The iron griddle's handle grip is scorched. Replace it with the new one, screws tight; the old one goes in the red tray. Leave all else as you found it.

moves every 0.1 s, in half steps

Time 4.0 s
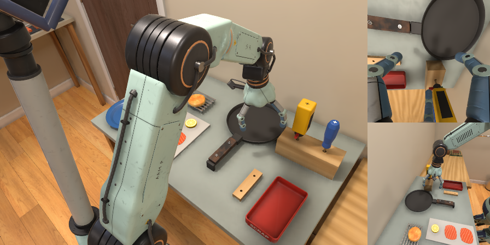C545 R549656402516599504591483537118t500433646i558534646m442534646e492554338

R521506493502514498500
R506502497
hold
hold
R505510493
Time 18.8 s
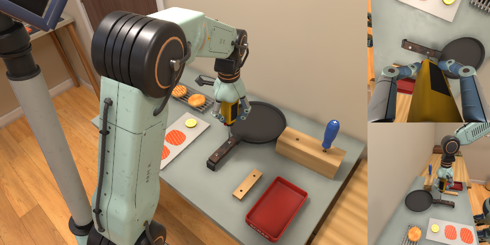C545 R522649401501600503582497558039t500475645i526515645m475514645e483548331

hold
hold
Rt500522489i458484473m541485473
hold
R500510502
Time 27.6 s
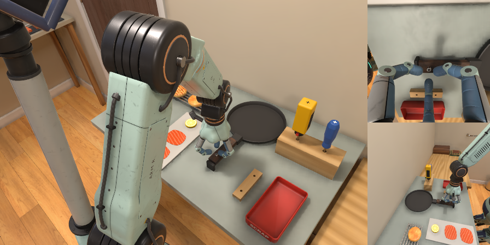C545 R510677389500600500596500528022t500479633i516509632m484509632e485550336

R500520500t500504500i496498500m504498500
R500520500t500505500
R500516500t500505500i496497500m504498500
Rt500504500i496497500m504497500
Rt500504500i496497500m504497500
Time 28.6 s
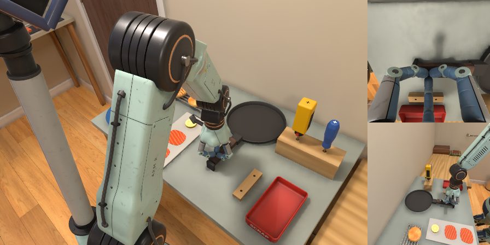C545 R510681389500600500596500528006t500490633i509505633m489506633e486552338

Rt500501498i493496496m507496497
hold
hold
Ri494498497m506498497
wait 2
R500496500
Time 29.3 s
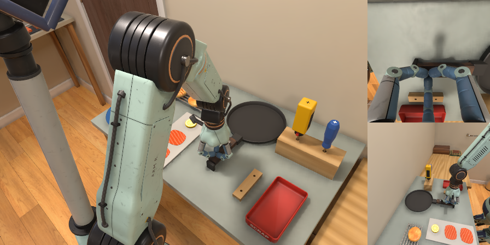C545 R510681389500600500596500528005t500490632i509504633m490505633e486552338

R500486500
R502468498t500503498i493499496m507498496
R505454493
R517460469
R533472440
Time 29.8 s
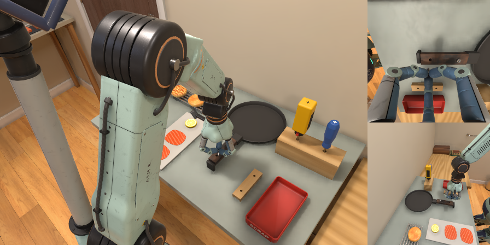C545 R512673386500600500596500528005t500490632i508505633m490505633e483548331

R542486424m506497496
R544496420
R543502418t500504497i493496495m507496495
R543506418i492496495m508496495
R534526436m508496494
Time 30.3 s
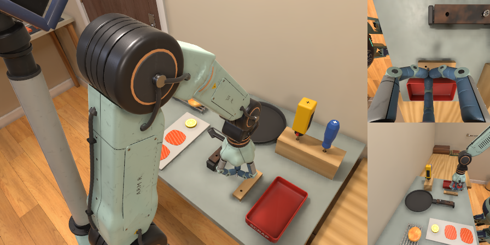C545 R523671363500600501596500528004t500490632i508505633m490505633e482545321

R522546458
R511546480i492496494
R505536493t500505497
R500518500500500500500t500504497i493496495m507496495
R500506500t500503498i494497496m506497496
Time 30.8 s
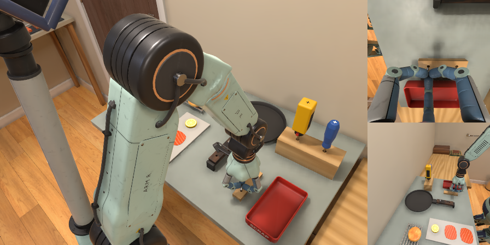C545 R526681358500600500596500528004t500490632i508505633m490505633e488548325

hold
hold
hold
R498504502
R498506502
R500508502
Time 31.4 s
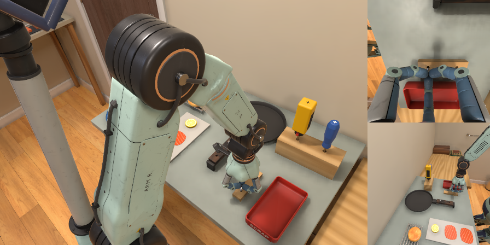C545 R526682358500600500596500528004t500490632i508505633m490505633e488548325

R500508502
R502508500
R504508497
R504510497
R500510500
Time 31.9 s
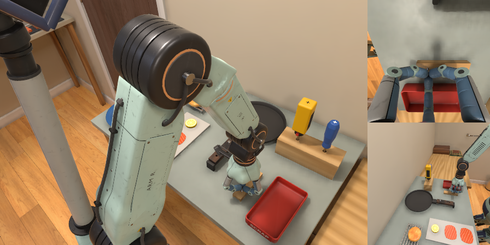C545 R527685358500600500596500528004t500490632i508505633m490505633e490549327

R498510500
R500510500
R500510500
R500510500i495496496
R500508500t500501499i497498498m503499498
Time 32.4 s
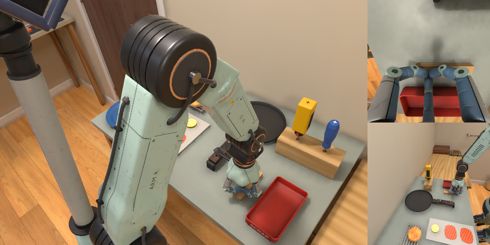C545 R527687358500600500596500528004t500490632i508505633m490505633e492550328

R500506500t500499500i500501500m499500500
Rt500498500i502502500m498501500
R500500500t500496500i504503500m496503500
Rt500493500i509505500m493505500
Rm495503500
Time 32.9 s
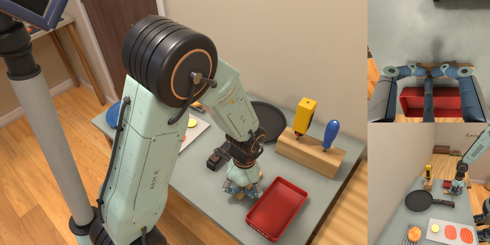C545 R527688358500600500596500528016t500484632i513508633m485508633e493551329

Ri505502500
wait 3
R500502500
hold
Rm501500500
hold
hold
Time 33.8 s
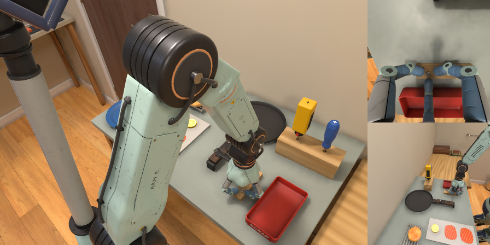C545 R527688358500600500596500528021t500482632i516509633m484509633e493551329

R500484500
R500464500
R498440502
R498426511498500500500
R495444543
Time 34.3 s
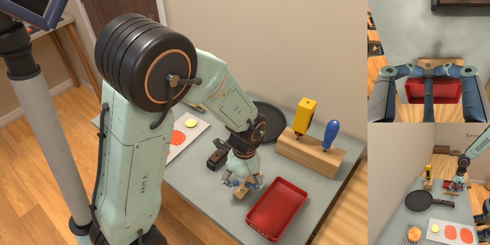C545 R527678358500600500596500528021t500482632i516509633m484509633e485546322

R492472578
R489490595
R489498597500500500500
R488502601
R488502601
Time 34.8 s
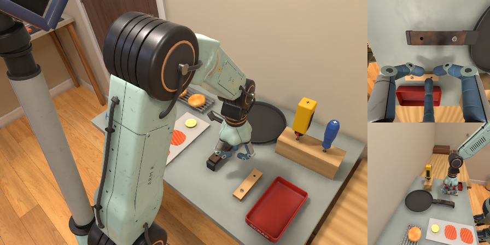C545 R524672383500600499596500528021t500482632i516509633m484509633e487550332

R489508593
R490514579
R494522552
R498526525
R499518508
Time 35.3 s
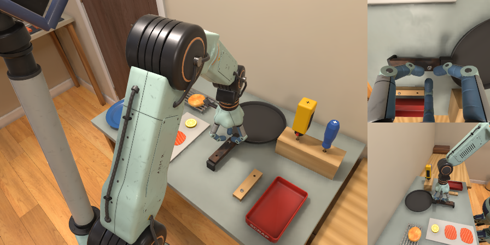C545 R522676401500600499596500528021t500482632i516509633m484509633e490556344

hold
hold
hold
R502508498
R501518496502500500500t500505500i495497500m504497500
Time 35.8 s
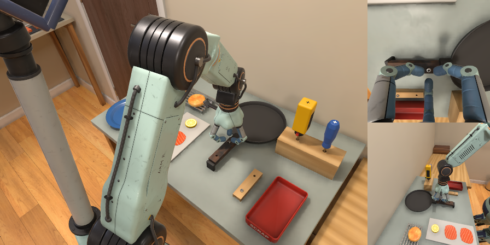C545 R522678401500600499596500528021t500482632i516509633m484509633e491557345

R500520498
R500516500i495497500m505497500
R500510500t500504500i495497499m505497499
R500504500t500504501i495497500m505498500
Rt500504500i495497500m505498500
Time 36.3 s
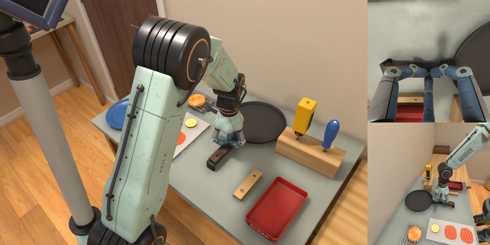C545 R522681401500600500596500528007t500489633i510506633m490505633e492558346

Rt500505500i500500499m500501500
Rt500501498i497499497m503499497
Rt500502497i494497495m506497495
hold
Rt500502499
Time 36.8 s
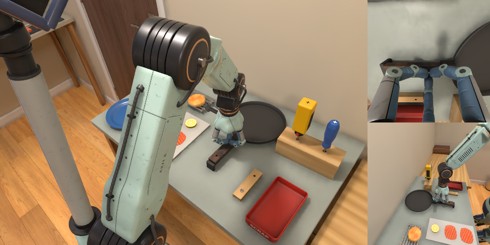C545 R522681401500600500596500528005t500490632i510505633m491505632e492558346

Ri493497496
Rt500503498m507497496
Rt500504498i492496495m508496495
Ri491496495
R500494500
R502486500
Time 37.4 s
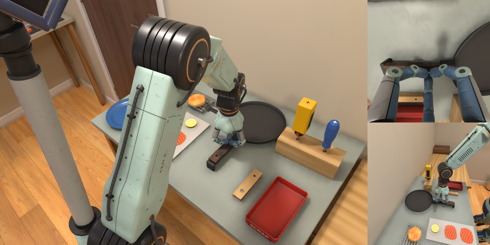C545 R522681401500600500596500528005t500490632i509505633m490505633e492558346

R502468500
R503456493
R517458469
R533472440
R540486423
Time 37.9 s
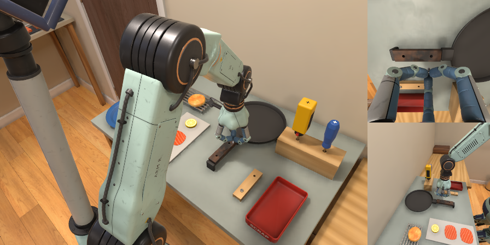C545 R526671394500600501596500528005t500490633i509505633m490505633e490553338

R543496418
R545500418
R542506420
R532528436498502500500
R522548458
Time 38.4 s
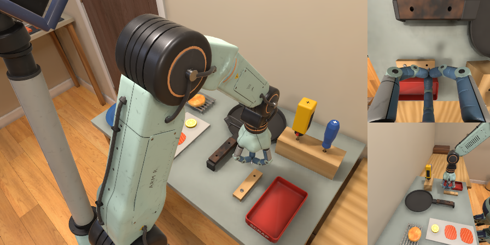C545 R536672374500600501596500528005t500490633i509505633m490505633e491551330

R513548480
R503534495
R498518500
hold
hold
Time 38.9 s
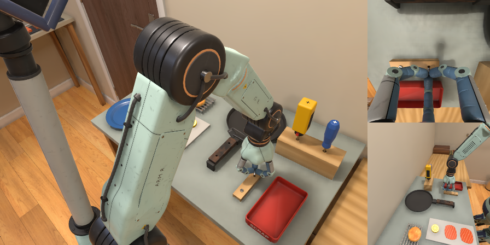C545 R538681370500600500596500528005t500490633i509505633m490505633e496553332

R500500500
Rt500505497i492496494m509498495
R500504500
R500506500
R500508500
R500508500
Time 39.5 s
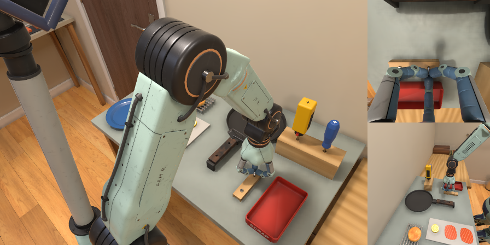C545 R538682370500600500596500528004t500490633i509505633m491506633e496554333

R502508500
R504508497
R502508498
R500510498
R500510500i491497493m508496494
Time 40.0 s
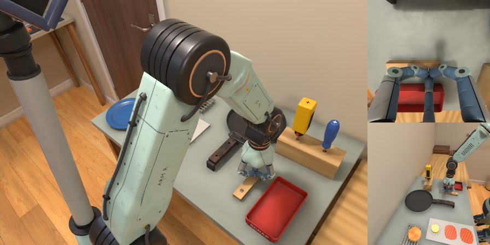C545 R539685370500600500596500527004t500490633i509505633m491506633e498555334

R500510500
R500510500
R500510500i492497494m507496495
R500508502t500502498i496498497m504498497
R500506502t500499500i501500500m500501500
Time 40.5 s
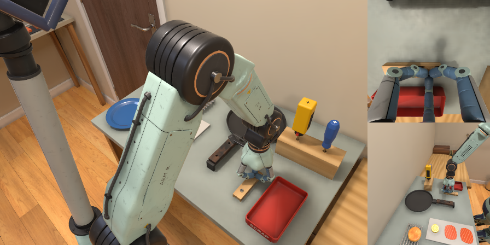C545 R539688370500600500596500527004t500490633i509505633m491506633e499556335

R500504500t500497500i502501500m498501500
R500500500t500495500i504503500m496502500
Rt500492500i508505500m492504500
Ri506504500m494503500
hold
